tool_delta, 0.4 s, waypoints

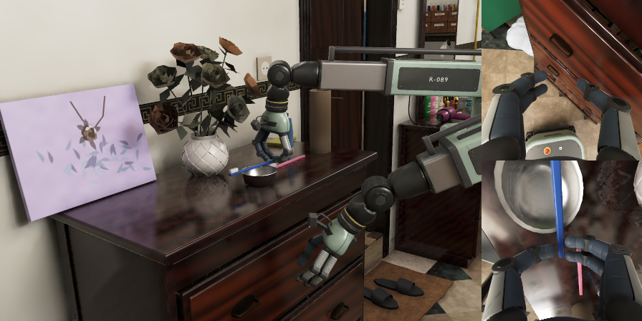R 68 368 1307, -11 99 11, -69 -15 71, 10, tips 0 -15 129, 12 12 130, -12 12 130. L 117 541 1003, -62 77 15, 3 -17 99, 45, tips 0 32 145, 12 -30 147, -12 -30 147. Camera 1360, -1 27 96, 100 5 0

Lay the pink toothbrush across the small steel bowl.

R481486454500501499514t500494500i500508500m500508500 L500500500500500500501t500500500i500500500m500500500
